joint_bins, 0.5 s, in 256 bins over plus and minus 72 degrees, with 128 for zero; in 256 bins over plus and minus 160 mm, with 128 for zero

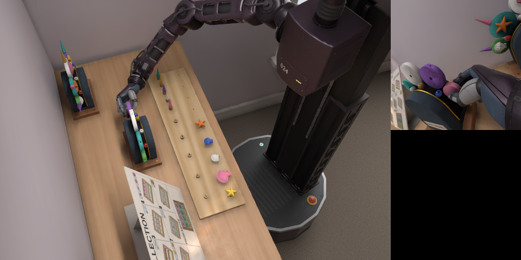R joints 46 58 -92 55 38 52 116, 526 -312 109, 26 94 -22, 96 -26 6, 6, tips 13 31 104, 19 51 105, 4 49 106, -9 36 47, -18 35 43. Torso joints 696. Base. Camera 785 457 1215, -31 -44 -84, -82 57 0

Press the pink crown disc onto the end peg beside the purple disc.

128 129 127 125 127 131 131 61 127 104 136 129 143 132 127 145 134 128 128 128 128 128 129 128 128 128 128
